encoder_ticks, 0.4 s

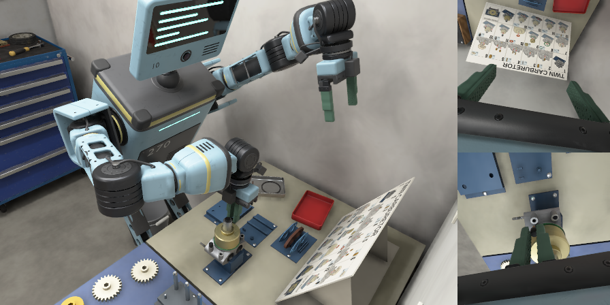R joints 130 22 -97 103 -82 90 -14, 465 -70 140, 0 -9 -100, 100 8 -1, 10. L joints 153 9 -84 44 -85 106 -144, 622 125 472, 32 0 -95, 0 100 0, 110. Torso joints 383. Base. Camera 894 -598 833, -54 62 -57, 74 67 3
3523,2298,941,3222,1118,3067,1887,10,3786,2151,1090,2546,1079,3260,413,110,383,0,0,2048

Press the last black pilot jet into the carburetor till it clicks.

3515,2299,928,3225,1107,3050,1887,0,3786,2150,1090,2545,1079,3260,412,110,383,0,0,2048
